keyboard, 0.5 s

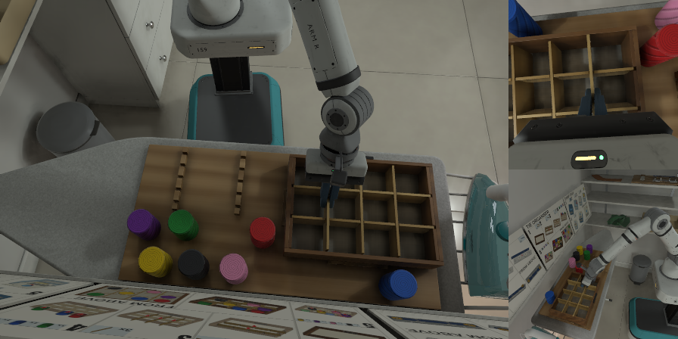R 133 713 231, -4 90 -43, -100 0 9, 4. Base. Camera 1649, -3 92 39, 100 3 0

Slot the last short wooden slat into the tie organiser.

> f9 z16
